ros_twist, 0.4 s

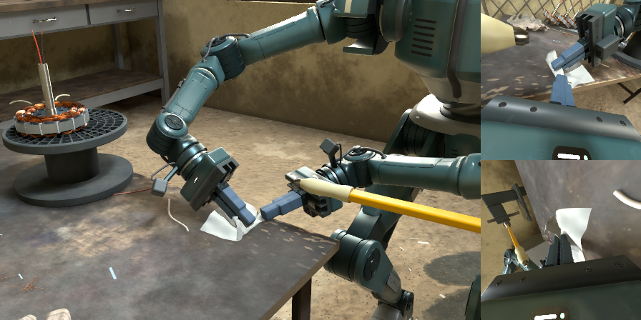R 483 -220 17, -3 80 -59, 3 -59 -80, 2. L 434 -205 14, 88 -43 -20, -44 -90 -2, 0. Camera 1075 221 432, -74 -56 -38, -60 80 -2

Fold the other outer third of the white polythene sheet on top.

right_twist: {linear: {x: 0.000, y: -0.008, z: 0.042}, angular: {x: -0.51, y: -0.02, z: -0.02}}
right_gripper: {position: 0.024}
left_twist: {linear: {x: 0.000, y: 0.000, z: -0.005}, angular: {x: 0.00, y: 0.00, z: 0.00}}
left_gripper: {position: 0.000}
